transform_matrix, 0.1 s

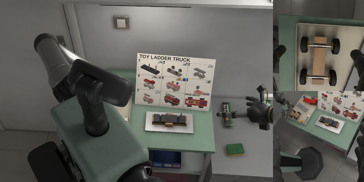R 549 -107 511, -9 78 -61, 97 -8 -24, 126, tips 0 -75 145, 23 74 147, 0 74 147, -23 74 147. L 162 476 82, -27 21 -94, 64 77 -1, 112, tips 0 66 145, 23 -101 131, 0 -64 147, -23 -101 131. Base. Camera -109 -486 1443, 34 54 -77, 83 -56 -3
right matrix: 0.236 0.968 -0.087 0.549 0.615 -0.079 0.784 -0.107 0.752 -0.239 -0.614 0.511; gripper: 0.126; thumb: 0.000 -0.075 0.145; index: 0.023 0.074 0.147; middle: 0.000 0.074 0.147; ring: -0.023 0.074 0.147
left matrix: -0.723 0.635 -0.271 0.162 0.599 0.772 0.212 0.476 0.344 -0.009 -0.939 0.082; gripper: 0.112; thumb: 0.000 0.066 0.145; index: 0.023 -0.101 0.131; middle: 0.000 -0.064 0.147; ring: -0.023 -0.101 0.131
base: 0.000 0.000 0.000

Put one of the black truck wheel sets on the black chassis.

right matrix: 0.235 0.968 -0.086 0.549 0.615 -0.079 0.785 -0.107 0.753 -0.238 -0.614 0.511
left matrix: -0.728 0.628 -0.273 0.163 0.593 0.778 0.209 0.477 0.344 -0.010 -0.939 0.073; gripper: 0.100; thumb: 0.000 0.059 0.145; index: 0.023 -0.103 0.129; middle: 0.000 -0.060 0.147; ring: -0.023 -0.103 0.129
